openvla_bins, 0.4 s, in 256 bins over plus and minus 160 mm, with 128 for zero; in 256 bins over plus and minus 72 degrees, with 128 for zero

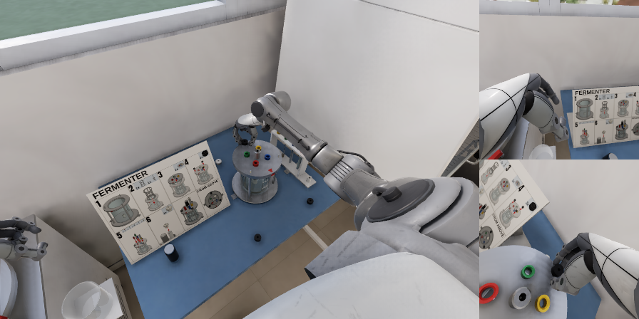R 23 -73 940, 2 66 75, -91 -30 29, 25, tips 15 29 134, 26 71 135, 7 71 136, -11 44 71. L -439 174 508, 39 24 89, 72 52 -46, 18, tips 16 -27 122, 18 -75 123, 7 -47 80, -11 -43 71. Base. Head -34 48. Camera 1618, 0 -67 -75

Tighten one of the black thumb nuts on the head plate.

128 128 128 128 137 138 18 128 134 127 127 126 127 128 125 127 128 128 127 128 128 128 128 128 128 43 128 128 128 128 128 128 128 128 128 128 128 128 128 128 128 128 128
